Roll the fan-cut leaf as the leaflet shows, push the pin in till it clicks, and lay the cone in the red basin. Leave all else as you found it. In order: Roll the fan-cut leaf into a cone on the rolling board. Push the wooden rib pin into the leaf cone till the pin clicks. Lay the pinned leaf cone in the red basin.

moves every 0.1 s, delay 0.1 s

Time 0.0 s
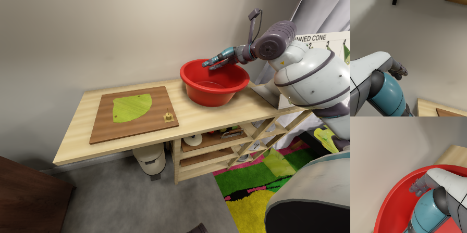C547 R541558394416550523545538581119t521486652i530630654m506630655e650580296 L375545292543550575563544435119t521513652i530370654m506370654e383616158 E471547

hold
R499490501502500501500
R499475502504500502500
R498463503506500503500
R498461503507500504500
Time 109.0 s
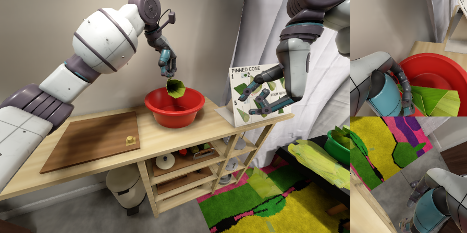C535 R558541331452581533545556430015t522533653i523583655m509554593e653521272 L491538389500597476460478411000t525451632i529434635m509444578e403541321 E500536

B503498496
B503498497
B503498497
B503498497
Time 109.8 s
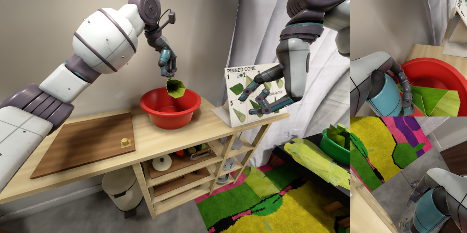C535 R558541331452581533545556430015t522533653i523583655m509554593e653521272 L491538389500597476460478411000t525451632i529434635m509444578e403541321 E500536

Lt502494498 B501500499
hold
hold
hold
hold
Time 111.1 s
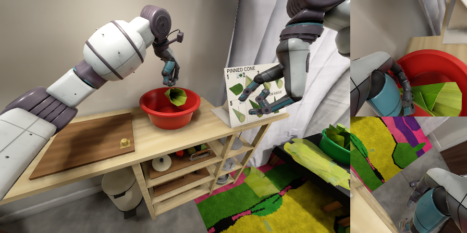C535 R558541331452581533545556430015t522533653i523583655m509554593e653521272 L492550390484597481458476412000t525451633i529434635m509444578e405544321 E500536

L502537499503504509500e500511499
L502535499503503508500e499508499
L501522499502502505500
hold
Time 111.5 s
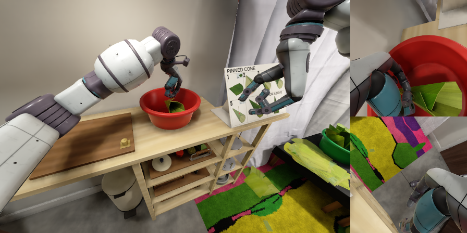C535 R558541331452581533545556430015t522533653i523583655m509554593e653521272 L493564390471595487457475414000t525451633i529434635m509444578e405548321 E500536

L500500500
hold
hold
L501511501500500501500
L502522502499500503500
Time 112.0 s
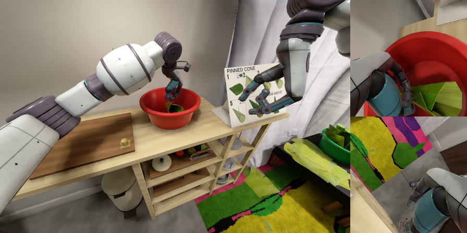C535 R558541331452581534545556430015t522533653i523583655m509554593e653521272 L493566390469594488456474414000t525451633i529434635m509444578e405549321 E500536

L502526501499500504500
L502519501500500503500
L502513500500500502500
L501508500500499502500t501496498i500505497
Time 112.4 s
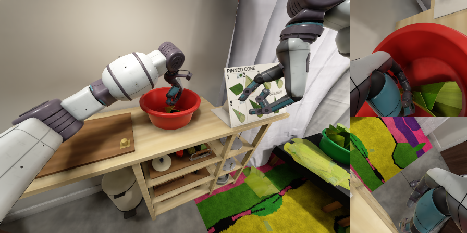C535 R558541331452581533545556430015t522533653i523583655m509554593e653521272 L493575390465593487458472414000t525451633i529434635m509444578e406552321 E500536

Lt501499499i500502499
L500501500500500500500t500501500i500499500
hold
Lt500501500i500498500
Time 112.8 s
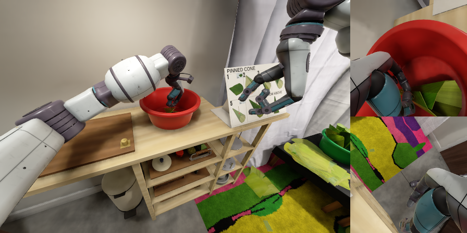C535 R558541331452581533545556430015t522533653i523583655m509554593e653521272 L494577390464592486459471414000t526451633i529434635m509444578e407553321 E500536

Lt500502500
Lt500503500i500496500m500501503
Lt499502500i499497500m500502508
Li499497500m500502509
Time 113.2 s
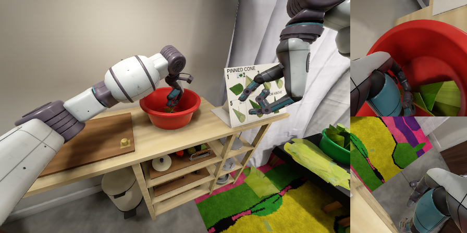C535 R558541331452581533545556430015t522533653i523583655m509554593e653521272 L493577390464592486458471414000t525453633i529432635m509444579e407553321 E500536

L500501500i498499500m500501509
L500503499m500500507
L499505498
L499507497
